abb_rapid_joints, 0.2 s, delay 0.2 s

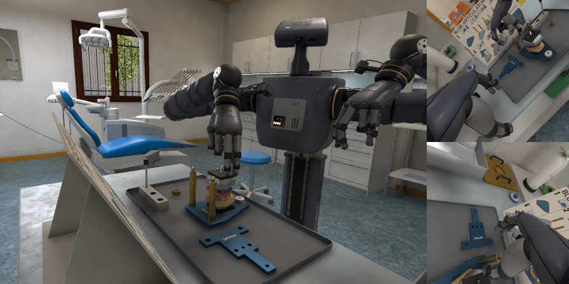R joints 83 16 -69 95 61 -80 38, 551 58 162, -1 -1 -100, 80 60 -1, 69, tips 15 5 124, 24 89 126, 6 89 125, -10 40 66, -22 39 59. L joints 91 86 -62 133 98 -76 20, 390 279 227, 0 1 -100, -87 50 0, 68, tips 15 -5 125, 24 -88 125, 6 -88 126, -10 -40 66, -22 -39 59. Torso joints 654. Camera 1031 389 330, -76 -61 -20, -63 77 3
T_ROB_R: MoveAbsJ [82.6,15.7,-69.4,94.6,61.4,-80.3,37.8], vmax, fine, tool0;
T_ROB_R: g_MoveTo 68.8;
T_ROB_R: Set_thumb [15.3,4.9,124.5];
T_ROB_R: Set_index [23.8,88.7,125.5];
T_ROB_R: Set_middle [6.3,88.8,125.2];
T_ROB_R: Set_ring [-9.6,39.8,65.9];
T_ROB_R: Set_little [-21.6,38.7,59.3];
T_ROB_L: MoveAbsJ [91.2,86.0,-61.8,132.7,98.2,-76.4,19.7], vmax, fine, tool0;
T_ROB_L: g_MoveTo 67.8;
T_ROB_L: Set_thumb [14.8,-5.0,124.5];
T_ROB_L: Set_index [24.0,-87.7,125.4];
T_ROB_L: Set_middle [6.1,-87.9,125.6];
T_ROB_L: Set_ring [-9.7,-40.0,65.8];
T_ROB_L: Set_little [-21.6,-39.3,59.3];
Set_torso [654.1];

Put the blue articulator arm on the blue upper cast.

T_ROB_R: MoveAbsJ [82.6,3.8,-74.6,83.7,46.9,-88.1,63.2], vmax, fine, tool0;
T_ROB_R: g_MoveTo 69.1;
T_ROB_R: Set_thumb [15.3,5.2,124.5];
T_ROB_R: Set_index [23.7,88.8,125.5];
T_ROB_R: Set_middle [6.3,88.9,125.2];
T_ROB_R: Set_ring [-9.6,39.8,66.0];
T_ROB_R: Set_little [-21.4,38.7,59.3];
T_ROB_L: g_MoveTo 68.3;
T_ROB_L: Set_thumb [14.9,-4.9,124.5];
T_ROB_L: Set_index [24.0,-87.9,125.4];
T_ROB_L: Set_middle [6.1,-88.8,125.6];
T_ROB_L: Set_ring [-9.7,-40.0,65.7];
T_ROB_L: Set_little [-21.4,-39.3,58.7];
